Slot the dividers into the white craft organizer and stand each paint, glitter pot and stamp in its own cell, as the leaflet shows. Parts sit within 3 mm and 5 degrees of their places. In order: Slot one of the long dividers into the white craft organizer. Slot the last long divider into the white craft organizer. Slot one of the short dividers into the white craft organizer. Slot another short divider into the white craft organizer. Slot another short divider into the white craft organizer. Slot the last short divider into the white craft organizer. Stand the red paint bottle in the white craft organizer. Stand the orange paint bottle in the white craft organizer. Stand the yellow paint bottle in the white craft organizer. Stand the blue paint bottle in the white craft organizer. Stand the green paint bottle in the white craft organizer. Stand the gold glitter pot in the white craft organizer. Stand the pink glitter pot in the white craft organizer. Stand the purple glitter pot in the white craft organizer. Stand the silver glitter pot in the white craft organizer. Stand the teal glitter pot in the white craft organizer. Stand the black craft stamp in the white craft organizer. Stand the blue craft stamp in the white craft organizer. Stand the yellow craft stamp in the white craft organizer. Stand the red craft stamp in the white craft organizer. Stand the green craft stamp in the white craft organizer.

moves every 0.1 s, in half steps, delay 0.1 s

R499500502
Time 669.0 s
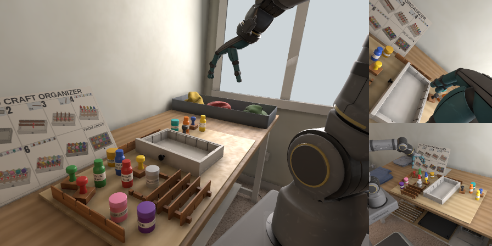C519 R528520401500600500430500571081t513490603i518589604m503590605e564478309

B499497502
B496489505
B493478510
B490466516
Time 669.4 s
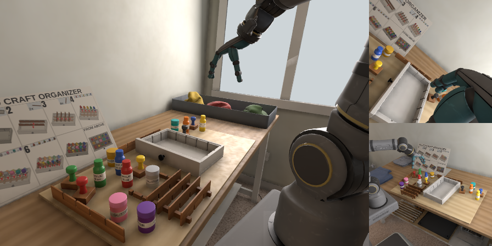C519 R529520402500600500429500571081t513490603i518589604m503590605e566478309

B487456521
B485448525
B483442528
B482438530
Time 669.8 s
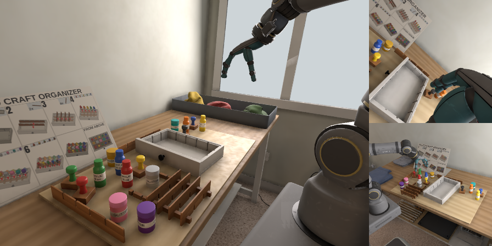C519 R542520409500600500425500566081t513490603i518589604m503590605e582477318

B481436531
B481436531
B482439530
B484443527
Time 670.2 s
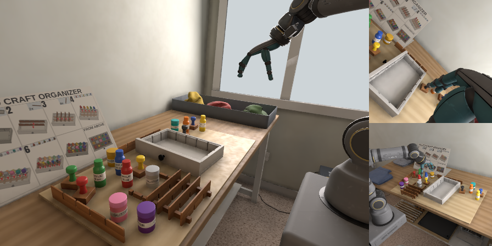C519 R558520420500600500419500559081t513490603i518589604m503590605e606478333

B485449524
B487458520
B490467516
B494478511
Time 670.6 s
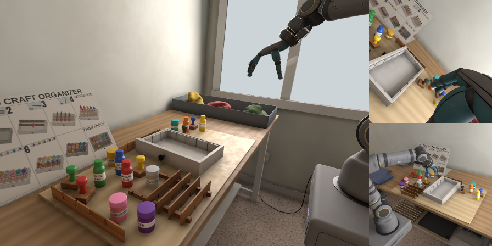C519 R568520430500600500415500553081t513490603i518589604m503590605e624477346

B497490505
B506498501
B520501500
B536501500
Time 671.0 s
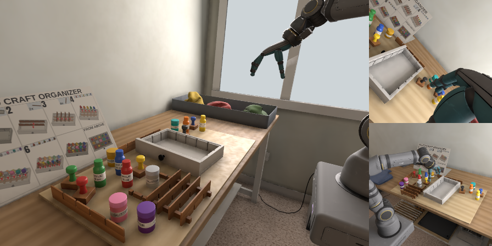C519 R569520432500600500415500552081t513490603i518589604m503590605e628478351

B548500500
B554500500
B553500500
B546500500
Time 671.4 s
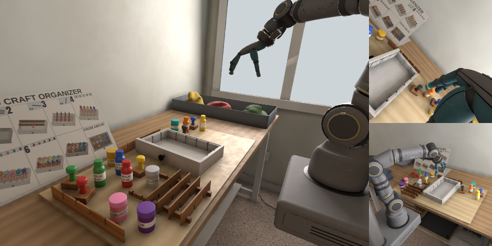C519 R551520443500600500415500552081t513490603i518589604m503590605e612477361

B535500500
B519500500
hold
hold
